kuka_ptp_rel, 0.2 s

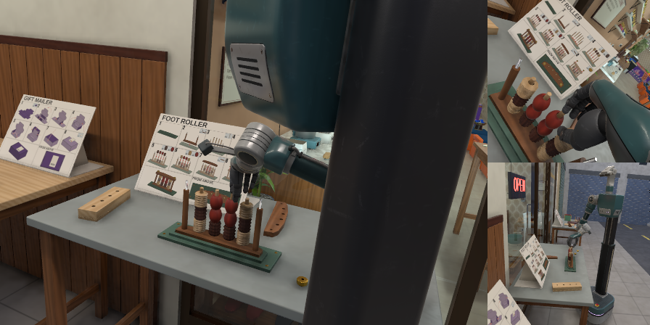R joints 5 21 -45 117 -26 -83 65, 450 -58 165, 22 -5 -97, 93 -29 23, 21, tips 15 29 124, 21 65 125, 4 64 125, -13 65 122, -28 67 109. Torso joints 884. Base. Camera -362 271 504, 88 -38 -28, -36 -93 9

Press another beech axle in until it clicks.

PTP_REL {A1 1.09, A2 -0.71, A3 0.55, A4 2.63, A5 0.81, A6 -3.16, A7 -2.30}
GRIP(20.5)
